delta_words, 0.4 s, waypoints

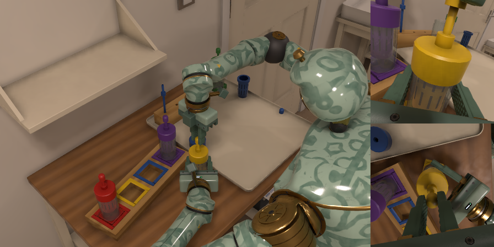R 8 827 880, 0 100 0, 70 0 -71, 17. L 8 933 890, 2 14 99, 100 0 -2, 54. Base. Camera 1017, -2 66 75, 100 4 0

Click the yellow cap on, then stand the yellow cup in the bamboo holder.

R down 8 close 17 L right 0 tipaway 0 close 10
